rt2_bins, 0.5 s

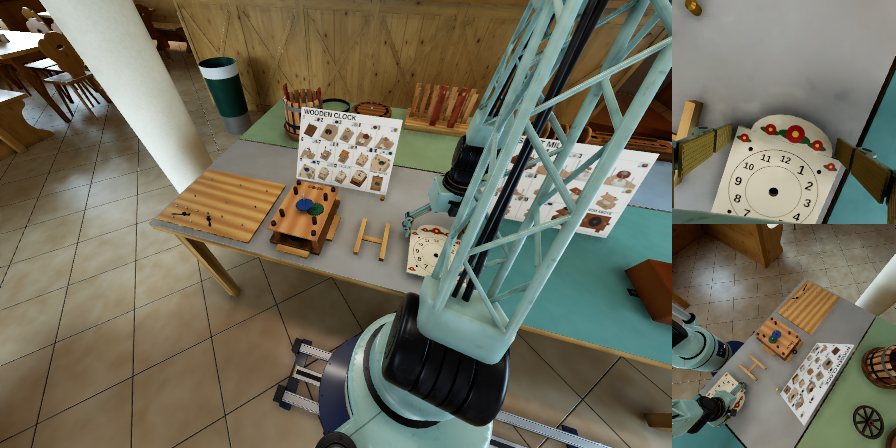R 300 -379 7, -1 -1 -100, -57 -82 1, 176. Base. Head -30 50. Camera 46 172 671, 55 -32 -77, -50 -87 0

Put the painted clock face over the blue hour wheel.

0 128 128 128 128 128 128 47 128 128 128 128 128
